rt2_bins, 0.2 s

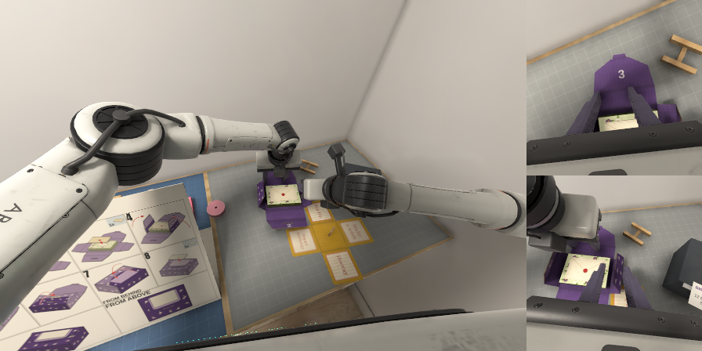R 476 -185 923, 64 6 -76, -2 -99 -10, 36. L 567 -94 868, 31 -1 -95, -3 -100 0, 57. Base. Camera 147 -8 1365, 66 -7 -74, -11 -99 0

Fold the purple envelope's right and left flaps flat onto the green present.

0 127 138 129 140 125 133 183 128 128 128 128 128 128 142 128 128 128
